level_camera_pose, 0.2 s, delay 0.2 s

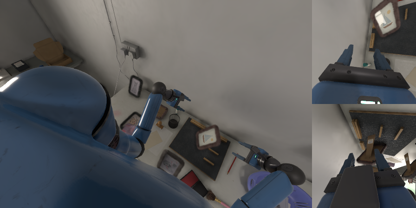R 474 707 189, -25 74 62, -55 42 -72, 62. L 182 606 430, 74 67 3, -49 58 -65, 62. Base. Camera 1746, 0 81 58, 100 0 0
R619677297475574562445542428062 L545652357574567503451558435062 B500500500

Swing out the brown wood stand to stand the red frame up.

done
